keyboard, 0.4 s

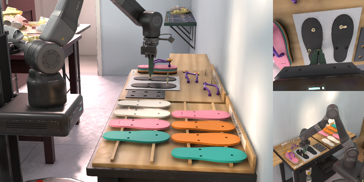R 62 403 1595, -1 100 0, -10 0 -100, 4. Base. Camera 459, 0 30 96, 100 1 0

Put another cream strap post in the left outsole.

> f8 w1 x4
